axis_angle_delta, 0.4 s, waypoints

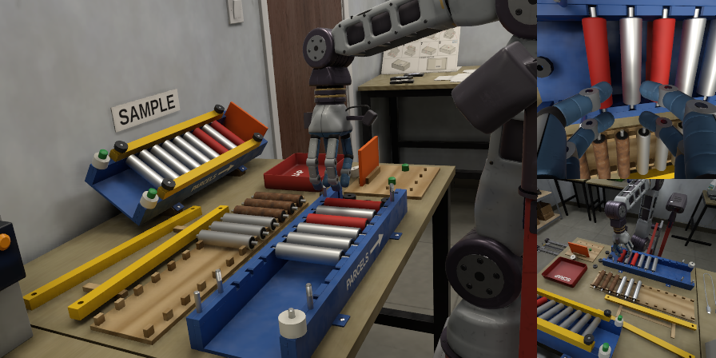R 593 -31 103, -2 18 -98, -1 98 18, 27, tips 19 -22 147, 18 22 146, -18 21 146, -18 -22 147. Camera 205 887 434, 48 -83 -30, -88 -47 -10

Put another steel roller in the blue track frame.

position: 12.2 10.6 -2.2; rotation: -1.00 -0.02 0.00 19.6; gripper: 2.8; thumb: 0.0 0.0 0.0; index: 0.0 0.0 0.0; middle: 0.0 0.0 0.0; ring: 0.0 0.0 0.0
